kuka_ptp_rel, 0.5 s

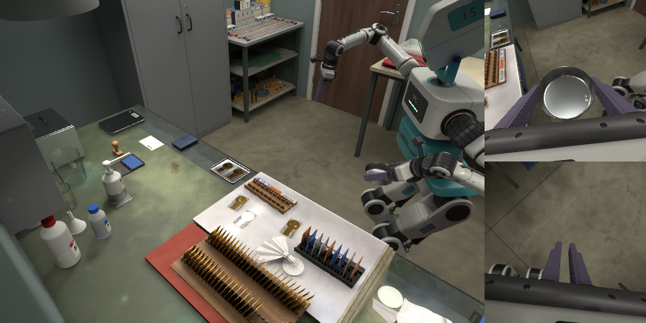R joints 132 52 -122 103 106 -80 44, 486 -288 178, 19 -2 -98, 0 -100 2, 15. L joints 125 118 -111 137 116 -68 -36, 326 272 157, 42 -64 -64, -84 -55 0, 104. Torso joints 250. Base. Camera 750 1256 942, 7 -80 -60, -100 -6 -3

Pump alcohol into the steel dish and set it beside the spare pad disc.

R: PTP_REL {A1 0.05, A2 0.22, A3 -0.01, A4 -0.01, A5 -0.03, A6 -0.11, A7 -0.19}
L: PTP_REL {A1 -0.08, A2 -0.23, A3 -0.22, A4 0.07, A5 -0.19, A6 0.36, A7 0.13}
L: GRIP(94.4)
SET_base({forward -52.5, left -3.4, turn_left 6.37})
